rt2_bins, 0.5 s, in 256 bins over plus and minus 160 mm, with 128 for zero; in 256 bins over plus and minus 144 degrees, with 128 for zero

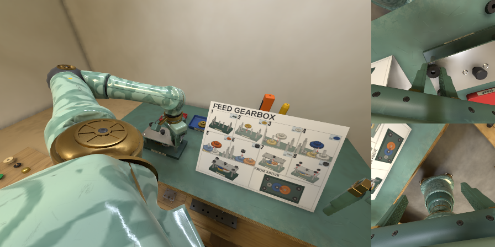R 411 -26 249, 0 0 -100, 0 -100 0, 110. L 284 458 98, 1 1 -100, -11 99 1, 25. Base. Head 62 39. Camera 131 76 525, 37 69 -63, 88 -47 0

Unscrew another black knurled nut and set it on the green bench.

0 128 128 128 128 128 128 0 128 128 128 128 128 185 255 128 128 128 128 128
